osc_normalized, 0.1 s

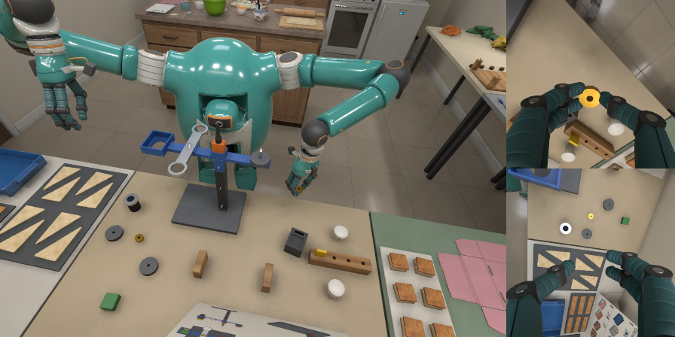R 340 -345 429, 21 0 -98, 98 1 21, 38, tips 0 -28 145, 12 27 147, -12 27 147. L 353 247 149, 0 0 -100, -43 90 0, 17, tips 0 18 144, 12 -14 146, -12 -17 146. Base. Camera 870 26 805, -68 8 -73, 7 100 4

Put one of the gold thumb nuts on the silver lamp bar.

[0.000, 0.000, 0.000, 0.000, 0.000, 0.000, 0.38, 0.000, 0.000, 0.000, 0.000, 0.000, 0.000, 0.000, 0.000, 0.000, 0.046, -0.034, 0.160, 0.012, -0.005, 0.152, 0.97, 0.000, 0.000, 0.000, 0.000, 0.000, 0.000, 0.000, 0.000, 0.000, 0.000, 0.000, 0.000]
